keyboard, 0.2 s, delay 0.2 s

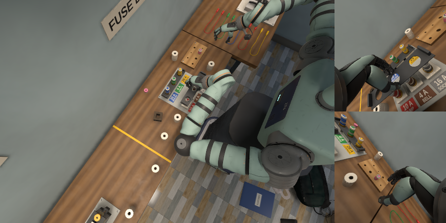R 307 709 629, 0 100 0, -93 0 37, 47, tips 12 10 105, 18 69 106, 3 69 106. L 149 735 359, 0 100 -1, 86 0 -50, 30, tips 12 -17 104, 18 -59 105, 3 -61 105. Base. Camera 860, 2 95 30, 100 -2 0

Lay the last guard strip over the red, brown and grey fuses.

L> f8 w1 x15
